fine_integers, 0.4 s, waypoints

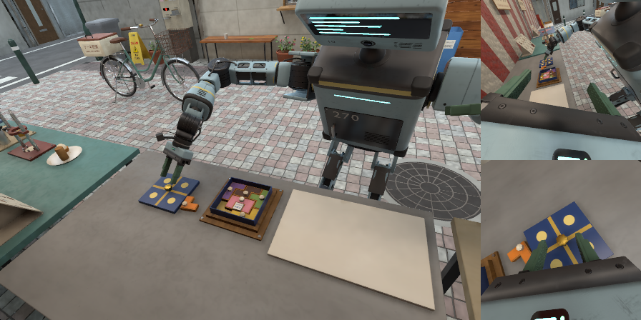R 623 -515 68, 66 -10 -74, -16 -99 -1, 55. L 338 225 347, 11 -97 -23, -90 0 -43, 110. Camera 1006 155 651, -61 -51 -61, -57 81 -11
62268,-51485,6811,28749,-2363,11104,5538,33760,22451,34679,11977,-17037,14473,11000

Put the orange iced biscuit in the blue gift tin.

62631,-51532,6203,28728,-2391,11141,5538,33768,22475,34669,11974,-17037,14470,11000
